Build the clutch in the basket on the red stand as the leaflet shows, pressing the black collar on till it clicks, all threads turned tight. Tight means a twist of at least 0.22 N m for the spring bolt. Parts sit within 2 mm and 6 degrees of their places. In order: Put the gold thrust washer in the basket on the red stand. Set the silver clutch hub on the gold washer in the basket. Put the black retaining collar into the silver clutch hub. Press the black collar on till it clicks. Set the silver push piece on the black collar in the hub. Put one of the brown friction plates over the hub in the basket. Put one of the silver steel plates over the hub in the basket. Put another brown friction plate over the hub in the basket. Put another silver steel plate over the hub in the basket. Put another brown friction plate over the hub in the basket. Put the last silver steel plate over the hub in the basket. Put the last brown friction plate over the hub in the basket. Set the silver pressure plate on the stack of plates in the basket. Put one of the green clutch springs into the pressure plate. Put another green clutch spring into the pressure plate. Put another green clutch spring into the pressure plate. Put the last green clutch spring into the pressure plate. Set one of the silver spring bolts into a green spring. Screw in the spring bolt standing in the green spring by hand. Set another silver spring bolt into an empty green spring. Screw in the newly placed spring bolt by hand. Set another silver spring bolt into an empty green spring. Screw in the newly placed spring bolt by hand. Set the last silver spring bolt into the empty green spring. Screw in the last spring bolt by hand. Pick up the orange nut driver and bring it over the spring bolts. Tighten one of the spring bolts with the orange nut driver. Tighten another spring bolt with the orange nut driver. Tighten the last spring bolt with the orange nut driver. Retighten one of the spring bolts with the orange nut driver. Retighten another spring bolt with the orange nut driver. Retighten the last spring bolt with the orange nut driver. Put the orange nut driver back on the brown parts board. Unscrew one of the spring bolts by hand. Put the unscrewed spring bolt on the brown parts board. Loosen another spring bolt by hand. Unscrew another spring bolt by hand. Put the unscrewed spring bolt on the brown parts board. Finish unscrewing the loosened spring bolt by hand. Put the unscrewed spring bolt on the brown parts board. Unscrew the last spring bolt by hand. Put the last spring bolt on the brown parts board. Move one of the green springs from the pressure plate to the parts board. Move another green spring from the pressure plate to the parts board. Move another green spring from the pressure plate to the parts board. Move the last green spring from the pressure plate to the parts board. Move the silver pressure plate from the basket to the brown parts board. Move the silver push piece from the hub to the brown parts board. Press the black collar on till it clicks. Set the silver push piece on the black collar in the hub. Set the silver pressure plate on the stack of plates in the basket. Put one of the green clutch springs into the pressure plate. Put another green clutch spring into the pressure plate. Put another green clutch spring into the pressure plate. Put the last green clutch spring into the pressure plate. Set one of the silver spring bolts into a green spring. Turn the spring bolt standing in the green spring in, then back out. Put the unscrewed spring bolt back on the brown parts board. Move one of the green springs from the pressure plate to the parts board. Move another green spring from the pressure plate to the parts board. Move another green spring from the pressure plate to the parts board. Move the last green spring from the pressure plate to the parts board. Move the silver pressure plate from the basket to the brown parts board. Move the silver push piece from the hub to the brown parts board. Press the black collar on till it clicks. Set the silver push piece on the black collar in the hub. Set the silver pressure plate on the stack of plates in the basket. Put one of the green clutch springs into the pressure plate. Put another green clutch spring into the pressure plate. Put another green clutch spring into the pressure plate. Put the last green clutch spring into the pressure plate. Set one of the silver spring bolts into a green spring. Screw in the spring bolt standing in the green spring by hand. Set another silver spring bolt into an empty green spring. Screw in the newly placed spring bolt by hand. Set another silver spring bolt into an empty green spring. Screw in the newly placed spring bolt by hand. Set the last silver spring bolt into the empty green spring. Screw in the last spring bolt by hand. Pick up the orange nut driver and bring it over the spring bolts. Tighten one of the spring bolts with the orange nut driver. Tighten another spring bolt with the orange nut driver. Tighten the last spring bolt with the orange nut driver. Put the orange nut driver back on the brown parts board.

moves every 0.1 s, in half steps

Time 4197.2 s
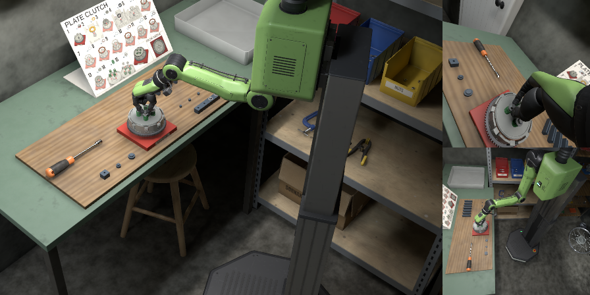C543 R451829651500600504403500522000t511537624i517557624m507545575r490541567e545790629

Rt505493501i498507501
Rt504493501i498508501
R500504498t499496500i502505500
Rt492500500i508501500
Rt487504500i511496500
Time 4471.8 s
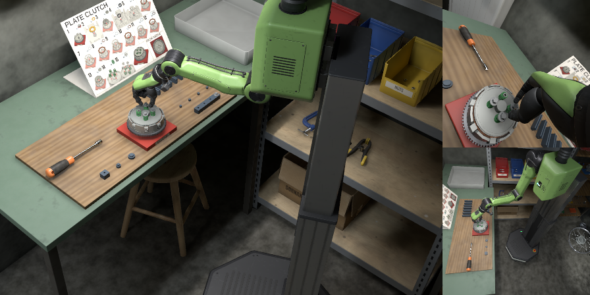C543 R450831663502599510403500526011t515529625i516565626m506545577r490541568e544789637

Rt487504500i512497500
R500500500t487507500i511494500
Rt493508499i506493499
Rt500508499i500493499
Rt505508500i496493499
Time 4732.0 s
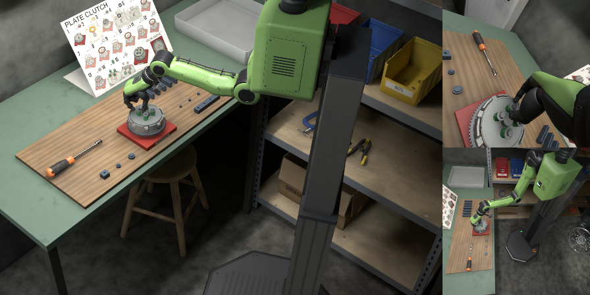C543 R444831656508599509402506517010t512529625i518565625m506545576r490541568e535788633

Rt487505500i512495500
Rt491507500i509493500
Rt497507499i503494499
Rt502508499i498493499
Rt505507499i496493498
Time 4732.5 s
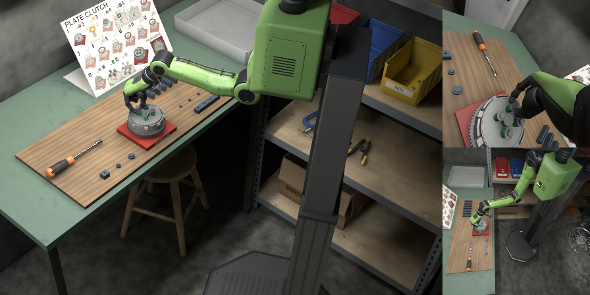C543 R444831656508599509402506517000t503538624i527556625m506545576r490541568e535788633

Rt505504500i496496499
Rt505502500
Rt506502500i497498499
Rt506501500i496498499
Rt507501499i495499499
Rt508501499i495498499
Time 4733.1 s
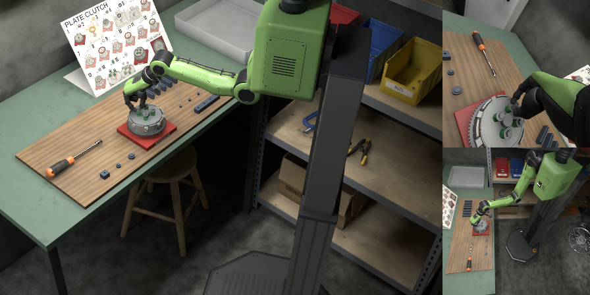C543 R444830656507599509402506517000t507538624i521558625m506545576r490541568e535788633

Rt509501499i496498499
Rt509502499i497498499
hold
Rt505497500i498503500
Rt504494500i498506500
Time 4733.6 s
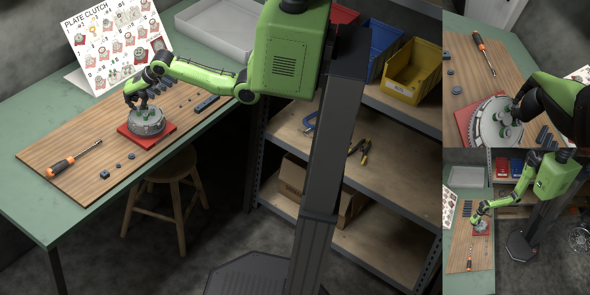C543 R444830656508599509402506517002t513535624i516560625m506545576r490541568e535788634

Ri499506500
Rt498496500i502504500
Rt492500500i508500500
Rt487504500i511496500
Rt488507500i511494500
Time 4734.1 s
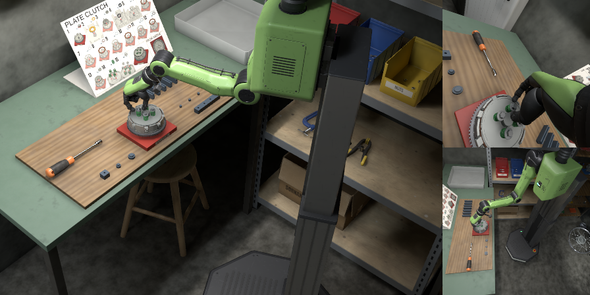C543 R444831656508599509402506517009t508530624i523564625m506545576r490541568e535788633

Rt494507500i505494500
Rt501507500i500494499
Rt504507500i496493499
Rt506505500i496495499
Rt505503500
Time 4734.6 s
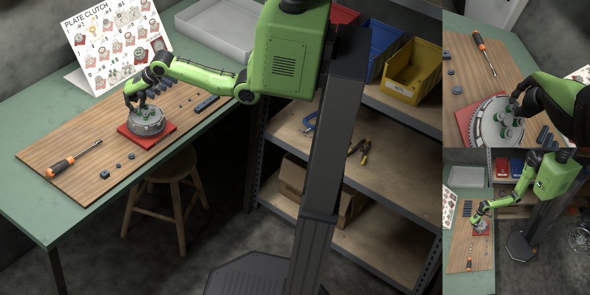C543 R444831656508599509402506517000t504539624i526556625m506545576r490541568e535788633

Rt505502500i497498499
Rt506501500i497498499
Rt507500499i496498499
Rt508500499i495498499
Rt508501499i495498499
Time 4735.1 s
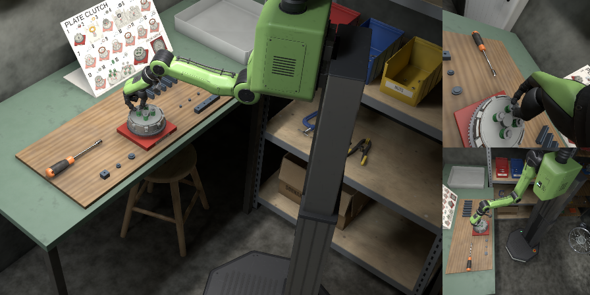C543 R444830656507599509402506517000t509537624i520558625m506545576r490541568e535788633

Rt508502499i495498499
Rt508503499
Rt506498500i498503500
Rt504495501i499505501
Rt503493501i499507501
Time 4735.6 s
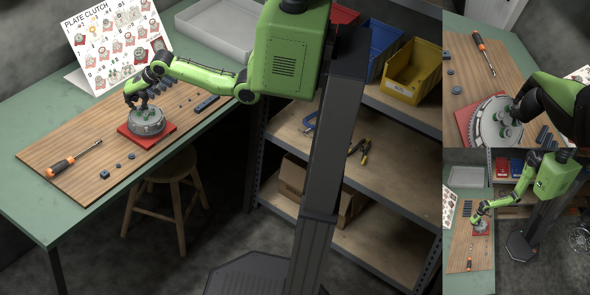C543 R444830656508599509402506517006t515533624i515562625m506545576r490541568e535788634

Rt500495500i500505500
Rt494498500i505502500
Rt489503500i511498500
Rt487506500i512495500
Rt492507500i508494500
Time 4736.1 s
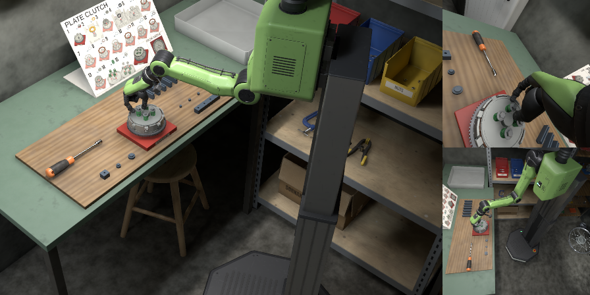C543 R444831656508599509402506517005t504533625i527561625m506545576r490541568e535788633

Rt499507500i502494499
Rt503507499i497493498
Rt505507499i496493498
Rt505504500i497496500
Rt505502500i497497500
